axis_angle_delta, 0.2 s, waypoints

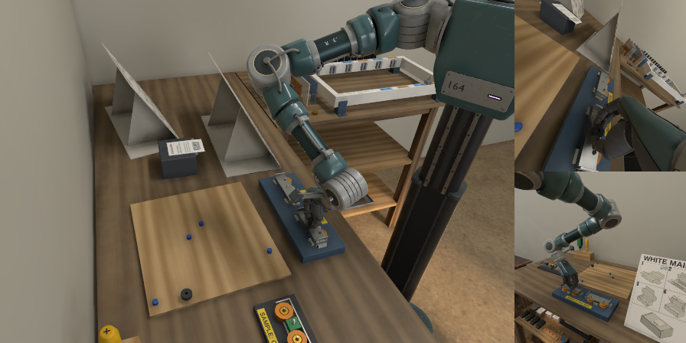R 310 -201 62, -1 0 -100, -66 -76 1, 18, tips 15 31 123, 24 64 125, 6 64 125, -10 40 63, -21 39 57. Base. Camera 968 119 754, -63 -49 -60, -64 77 4

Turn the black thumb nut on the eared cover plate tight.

position: 0.0 -0.1 -0.1; rotation: 0.00 0.00 -1.00 29.0; gripper: 0.2; thumb: 0.3 2.3 -0.9; index: -0.2 -1.2 -0.4; middle: -0.1 -1.3 -0.5; ring: 0.0 0.0 -0.3; little: 0.1 0.1 -0.2
base: 0.0 0.0 0.0
